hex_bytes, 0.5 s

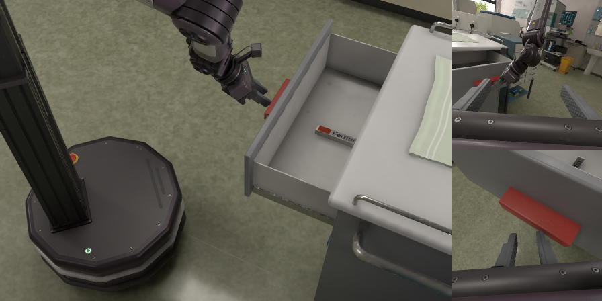R 68 1024 930, 61 78 12, 18 0 -98, 29. L -107 841 1174, 23 7 -97, -97 -10 -23, 110. Camera 1834, -2 80 60, 100 3 0

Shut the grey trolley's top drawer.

B2DB30AA87B68BD84DBA8801804802801800800000
